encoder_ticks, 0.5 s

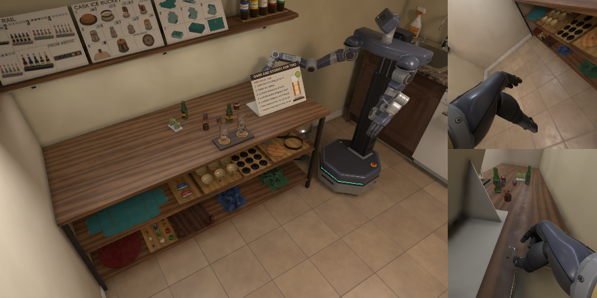R joints 55 64 -20 39 60 -75 -19, 594 -543 66, 18 47 -87, 96 -28 4, 23, tips 15 21 124, 15 73 125, 7 43 74, -10 40 66, -21 39 59. L joints -5 21 45 128 13 -115 -35, 379 311 63, 0 -4 -100, -100 4 -1, 96, tips 15 12 123, 21 -106 124, 4 -106 125, -13 -107 122, -28 -104 102. Torso joints 552. Base. Camera 1994 1125 1328, -38 -64 -67, -84 54 -3
2674,2773,1818,2487,2727,1200,1835,23,15,21,124,15,73,125,7,43,74,-10,40,66,-21,39,59,1991,2283,2562,3501,2199,738,1655,96,15,12,123,21,-106,124,4,-106,125,-13,-107,122,-28,-104,102,552,0,0,2048

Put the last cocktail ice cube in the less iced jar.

2660,2716,1816,2513,2713,1240,1835,22,15,21,124,15,73,125,7,43,74,-10,40,67,-21,39,59,1990,2283,2562,3501,2200,738,1655,96,15,12,123,21,-106,124,4,-106,125,-13,-107,122,-28,-104,102,552,0,0,2048
